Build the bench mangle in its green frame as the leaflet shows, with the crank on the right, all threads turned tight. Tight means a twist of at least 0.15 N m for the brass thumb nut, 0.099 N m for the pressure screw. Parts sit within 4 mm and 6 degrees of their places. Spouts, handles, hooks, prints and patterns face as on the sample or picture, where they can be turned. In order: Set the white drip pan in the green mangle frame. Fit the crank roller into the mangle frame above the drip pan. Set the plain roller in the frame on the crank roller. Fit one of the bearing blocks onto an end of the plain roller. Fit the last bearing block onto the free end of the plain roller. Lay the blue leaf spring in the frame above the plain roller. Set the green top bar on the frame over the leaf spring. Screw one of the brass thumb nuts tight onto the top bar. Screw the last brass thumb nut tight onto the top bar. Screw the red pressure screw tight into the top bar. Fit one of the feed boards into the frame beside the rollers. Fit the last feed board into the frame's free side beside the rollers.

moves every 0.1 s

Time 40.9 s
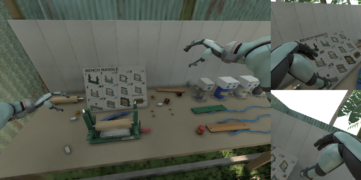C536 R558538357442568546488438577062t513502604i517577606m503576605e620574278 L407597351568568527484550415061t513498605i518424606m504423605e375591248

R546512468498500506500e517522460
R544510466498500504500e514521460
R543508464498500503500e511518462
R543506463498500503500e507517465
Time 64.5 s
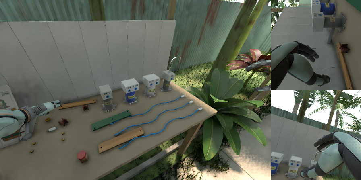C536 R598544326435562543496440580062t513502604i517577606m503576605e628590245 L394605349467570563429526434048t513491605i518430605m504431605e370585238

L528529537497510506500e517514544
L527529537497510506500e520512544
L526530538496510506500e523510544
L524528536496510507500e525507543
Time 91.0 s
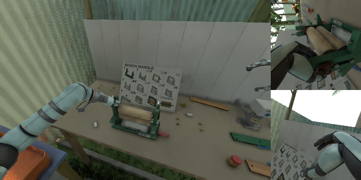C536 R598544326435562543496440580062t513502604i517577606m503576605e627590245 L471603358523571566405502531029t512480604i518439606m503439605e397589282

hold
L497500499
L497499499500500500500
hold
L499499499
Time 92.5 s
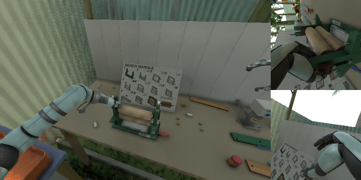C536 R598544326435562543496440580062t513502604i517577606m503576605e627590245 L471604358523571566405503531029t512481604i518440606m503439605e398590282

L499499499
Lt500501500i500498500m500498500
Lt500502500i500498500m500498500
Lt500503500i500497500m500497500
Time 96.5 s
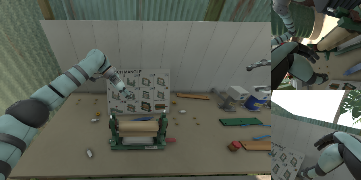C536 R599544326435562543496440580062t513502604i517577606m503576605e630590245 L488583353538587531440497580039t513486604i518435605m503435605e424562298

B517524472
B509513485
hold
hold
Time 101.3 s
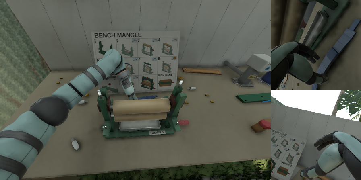C545 R600537305435562544497440580062t513502604i517577606m503576605e632577218 L500602336536592514463500593039t513486604i518435605m503435605e437569293

L505510500
L503507499
L501503499
hold
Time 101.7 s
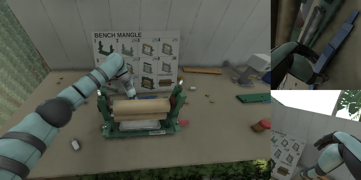C545 R600536305435562544497440580062t513502604i517577606m503576605e632577218 L502605336536592514464500593039t513486604i518435605m503435605e440571293

L499499498
Lt500497500i500503500m500503500
Lt500492500i500508500m500509500
Lt500488500i500512500m500512500
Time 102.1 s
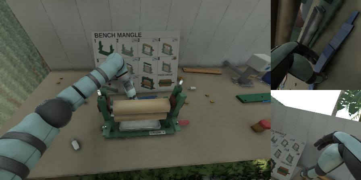C545 R600537305435562543497440580062t513502604i517577606m503576605e632577218 L502605336536592514463500593030t513482604i518439605m503440605e440571293

Lt500489500i500511500m500511500
Lt500497499i500502499m500501499
Lt501494498i499503499m500501499
Lt501486495i499507497m501503498
Lt502484495i499510497m501505498
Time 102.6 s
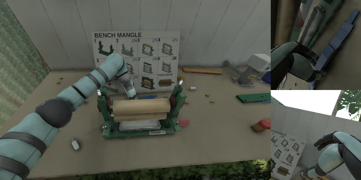C545 R600537305435562543497440580062t513502604i517577606m503576605e632577218 L502605336536592514463500593019t513476604i517445605m503444605e440571293

Lt501484495i500512496m501507497
Lm500507498
hold
Lt501484495
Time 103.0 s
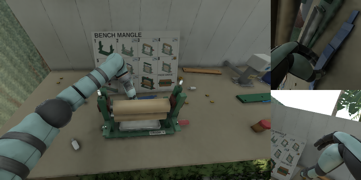C545 R600537305435562543497440580062t513502604i517577606m503576605e632577218 L502605336536592514463500593017t513476604i518446605m504446605e439571293

L499498499i499510497
hold
L499497498
L499490498
L500483499501499499500
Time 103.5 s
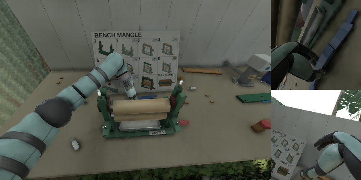C545 R600537305435562543497440580062t513502604i517577606m503576605e632577218 L502604336536592514463500593017t513476604i517446605m503446605e439571293

L502479500502495497500
L504476500502490495500
L508472502504485493500
L513468504505482491500
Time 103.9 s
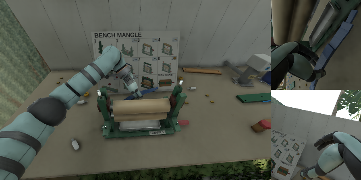C545 R600537305435562543497440580062t513502604i517577606m503576605e632577218 L504595337539590521453500588017t513476604i517446605m503446605e435570293

L518462506505479491500
L521456507506476492500
L520452507506475494500
L516450507506474495500
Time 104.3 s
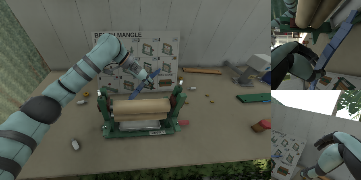C545 R600537305435562543497440580062t513502604i517577606m503576605e632577218 L513576341537582544423500564017t513476604i517446605m503446605e432567293

L509450505505473496500
L501453502504473497500
L490458499502473498500
L480462496499473499500
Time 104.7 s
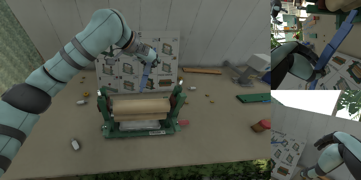C545 R600537305435562543497440580062t513502604i517577606m503576605e632577218 L513556344518578560404501528017t513476604i517446605m503446605e428555294

L470466493497474500500
L462470491495474500500
L458475490493474500500
L458478489491475499500
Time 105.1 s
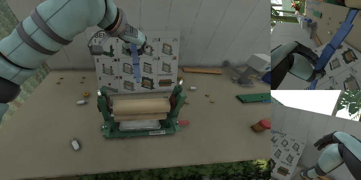C545 R600537305435562543497440580062t513502604i517577606m503576605e632577218 L497543341494582557401501488017t513476604i517446605m503446605e418541291

L466483490489477498500
L477488490489479497500
L489494486491483497500
L498500482493488497500
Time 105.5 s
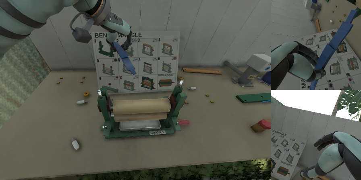C545 R600537306435562543497440580062t513502604i517577606m503576605e632577218 L487539335482590540410501457017t513476604i517446605m503446605e412532287

L500503484495493498500
L501503487497496499500
L500502492
hold
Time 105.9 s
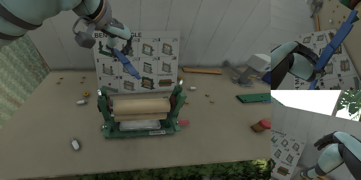C545 R600537306435562543497440580062t513502604i517577606m503576605e632577218 L487541330481592535413501451017t513476604i517446605m503446605e411530286

hold
hold
R499496498 L499495498
R499489497501500500500e501491498 L499488497e500487495
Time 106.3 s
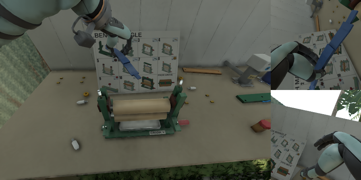C545 R600536305435562544497440580062t513502604i517577606m503576605e632577218 L487541330481592534413500451017t513476604i517446605m503446605e411529286

R499482496e501482496 L499480496e500476491
R499476495e501476496 L500474495501500500500e501472490
R499472496501500500500e502472498 L499472496e503472490
R499475498e502474498 L499475498e503476492
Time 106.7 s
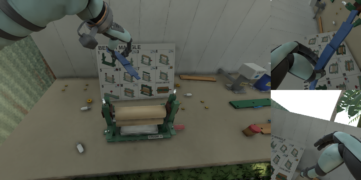C542 R599536311435561544496439579062t513502604i517577606m503576605e632578224 L487540336481592535413501451017t513476604i517446605m503446605e410528288

R499481500e501478498 L499481500e502481494
R499482501e501479499 L499483501e502482494
R499481500e501480499 L499482500e502482494
R499483498e500481499 L499483498e502483495
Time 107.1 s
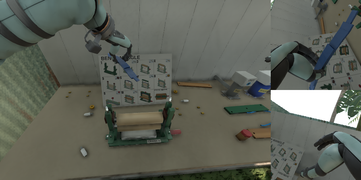C539 R599538317434561544496439579062t513502604i517577606m503576605e633578227 L486542341481592535413500450017t513476604i517446605m503446605e411529290

R499481498e500479498 L499481498t500484495e502481494
R499478499e501476499 L499478499e503479494
R499481500e501478499 L499480499e503482495
R499483500499500500500e500480500 L499483500e503484496
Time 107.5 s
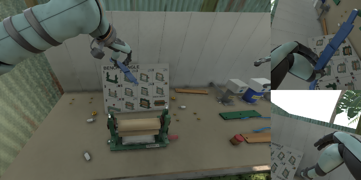C537 R599541323434561544497439579062t513502604i517577606m503576605e632579232 L486545347481592535413501451017t512476604i517446605m503445605e411530293

R498485500e500481499 L498486501e502484496
R498490500e499486498 L498491501e501488497
R499496500 L499497499
hold
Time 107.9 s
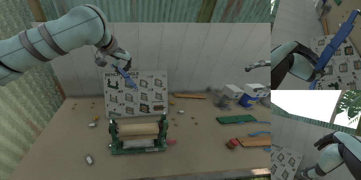C536 R598545327434562544496440580062t513502604i517577606m503576605e632580235 L486549351481592535413500450017t512476604i517446605m503445605e411532295

R499499499 L499499499499500500500
hold
hold
B499498501
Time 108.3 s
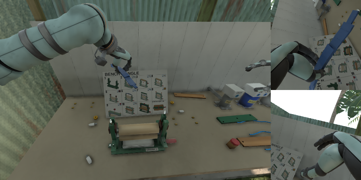C536 R598544326435562544496440580062t513502604i517577606m503576605e632580234 L486549350481592534413500450017t512476604i517446605m503445605e411532294

B497492507
B494481515
R503499498500500500500 B490470523
B486460531
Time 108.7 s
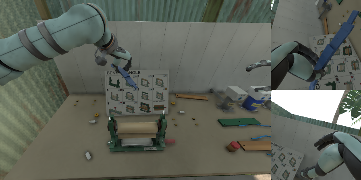C536 R599544326435562543496440580062t513502604i517577606m503576605e632580233 L486549350481592534413500450017t512476604i517446605m503445605e412532296

B484452538
B483446542
B481441545
B481439547
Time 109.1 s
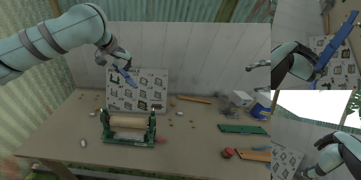C536 R598544326435562543496440580062t513502604i517577606m503576605e629580233 L486549351481592534413500450017t512476604i517446605m503445605e410532297

L500498500 B481440547
B482442545
B483447542
B485453537
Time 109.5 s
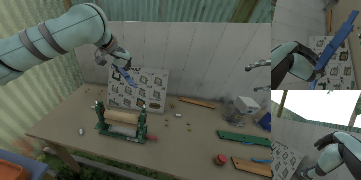C536 R598545327434562543496440580062t513502604i517577606m503576605e628580234 L485549351480592534413500450017t512476604i517446605m503445605e409532297

B487461530
B490471523
B494482514
B498493506
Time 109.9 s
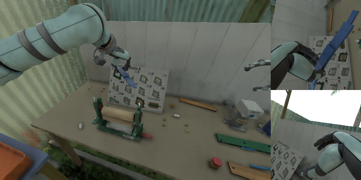C536 R597545327434562543496440580062t513502604i517577606m503576605e630580235 L484549351480592534413500450017t512476604i517446605m503445605e409532295

hold
hold
hold
hold
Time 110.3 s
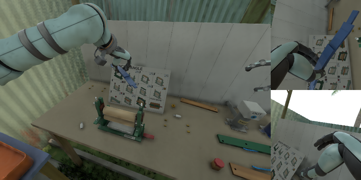C536 R598544326435562543496440580062t513502604i517577606m503576605e633580234 L486549350481592534413500450017t512476604i517446605m503445605e412532294

hold
hold
hold
hold
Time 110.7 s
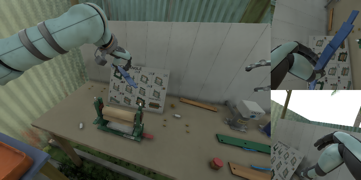C536 R598544326435562543496440580062t513502604i517577606m503576605e631580235 L485549351480592534413500450017t512476604i517446605m503445605e411532294

hold
L498502498500498500500
L498506496501496500500
L496510496501493500500
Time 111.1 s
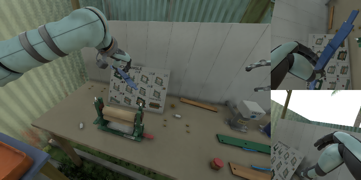C536 R598544326435562543496440580062t513502604i517577606m503576605e632580234 L485551350479592534415500447017t512476604i517446605m503445605e411532294

L494514496500489500500
L493519496500485500500
L493523496501483500500
L494528496501480500500
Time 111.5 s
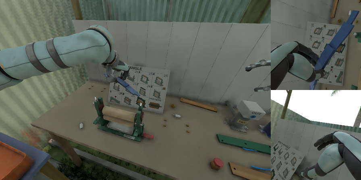C536 R598544326435562543496440580062t513502604i517577606m503576605e632580234 L482561349472592528430501428017t512476604i517446605m503445605e410533294

L493532497500478500500
L493532498500478499500
L494529498500479499500
L495525498500482500500
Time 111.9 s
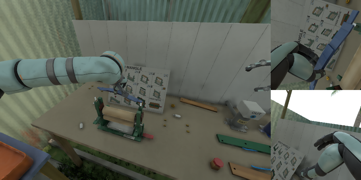C536 R598544326435562543496440580062t513502604i517577606m503576605e632580234 L479576348465592518457501410017t512476604i517446605m503445605e413534296

L496522498500486500500
L497521498500491499500
L498520499500495499500
L499516499500498500500
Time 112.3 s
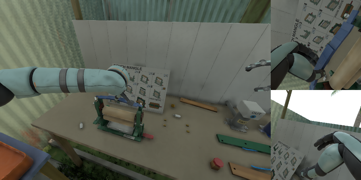C536 R598544326435562543496440580062t513502604i517577606m503576605e632580234 L479586348463592513469501405017t512476604i517446605m503445605e416537297

L499511499
L499505498
L500500498
hold
hold
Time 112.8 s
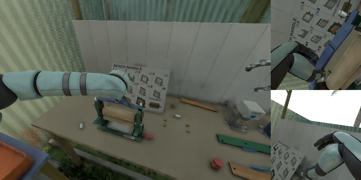C536 R598544326435562543496440580062t513502604i517577606m503576605e632580234 L479589348463592513469501405017t512476604i517446605m503445605e416538298

L499498498
L498500497501500501500
L498503497
L499505498
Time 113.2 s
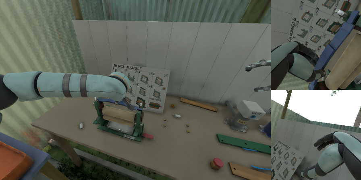C536 R598544326435562543496440580062t513502604i517577606m503576605e632580234 L478590348462592514469501405017t512476604i517446605m503445605e416539298

L499507499
L499507499
hold
hold
